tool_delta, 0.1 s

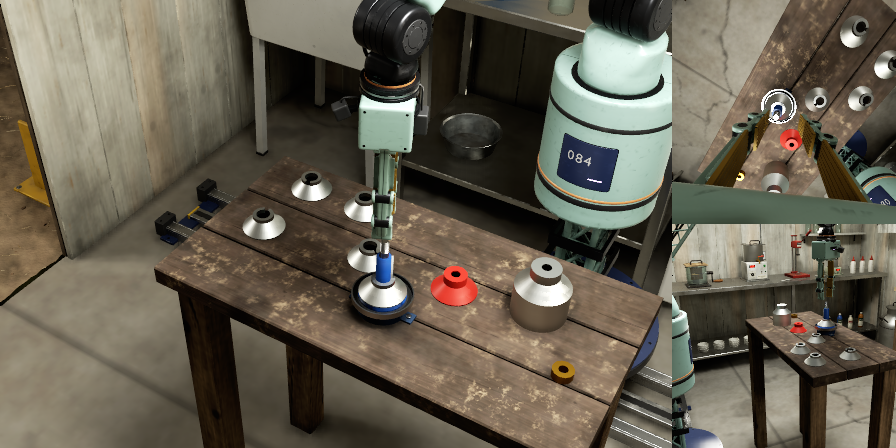R 76 921 1140, 0 100 -1, 13 1 99, 59. Camera 1124, 0 64 77, 100 0 0

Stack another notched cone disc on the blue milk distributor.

R514546508499499520500
